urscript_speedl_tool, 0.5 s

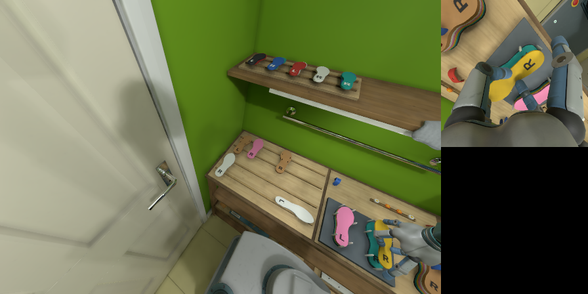R 608 643 65, 5 100 1, -83 3 56, 16, tips 0 -20 155, 97 0 156, 0 15 154, -97 0 156. Base. Camera 1495, 0 77 64, 100 0 0

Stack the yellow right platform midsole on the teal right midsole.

speedl(in_tool([0.001, -0.004, 0.003, 0.00, -0.02, 0.02]), a=5)
rq_move(253)
set_thumb([0.000, 0.000, 0.000])
set_index([0.000, 0.000, 0.000])
set_middle([0.000, 0.001, 0.001])
set_ring([0.000, 0.000, 0.000])
set_base([0.000, 0.000, 0.000])
